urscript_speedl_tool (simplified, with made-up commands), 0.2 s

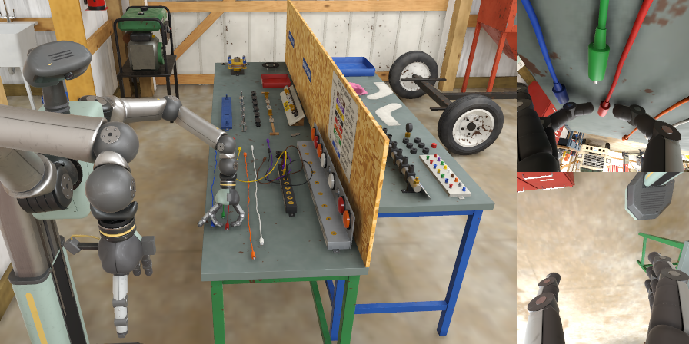R -234 622 632, 0 100 0, -6 0 100, 126, tips 0 -75 145, 23 74 147, 0 74 147, -23 74 147. L -115 1052 1434, -2 87 -48, 99 9 12, 25, tips 0 22 128, 23 -103 129, 0 -20 131, -23 -102 129. Base. Camera 1057, 0 49 87, 100 0 0

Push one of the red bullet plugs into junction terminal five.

right: speedl(in_tool([0.000, 0.000, 0.000, 0.00, 0.00, 0.00]), a=5)
right: rq_move(0)
right: set_thumb([0.000, 0.000, 0.000])
right: set_index([0.000, 0.000, 0.000])
right: set_middle([0.000, 0.000, 0.000])
right: set_ring([0.000, 0.000, 0.000])
left: speedl(in_tool([-0.002, 0.000, 0.007, 0.00, 0.00, 0.00]), a=5)
left: rq_move(218)
left: set_thumb([0.000, -0.020, 0.002])
left: set_index([0.000, 0.000, 0.000])
left: set_middle([0.000, 0.024, 0.000])
left: set_ring([0.000, 0.000, 0.000])
set_base([0.000, 0.000, 0.00])
